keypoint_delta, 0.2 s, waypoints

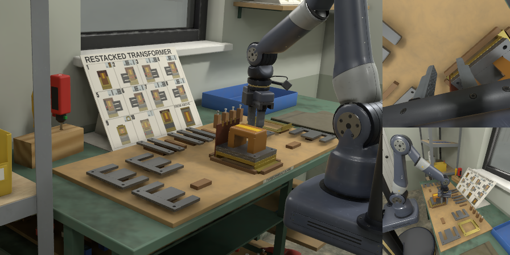R 213 413 1444, 0 100 -1, 37 -1 -93, 38. Base. Camera 1375, 2 28 96, 100 -6 0

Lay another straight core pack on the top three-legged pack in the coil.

R492501512508501501491500496 B500500500
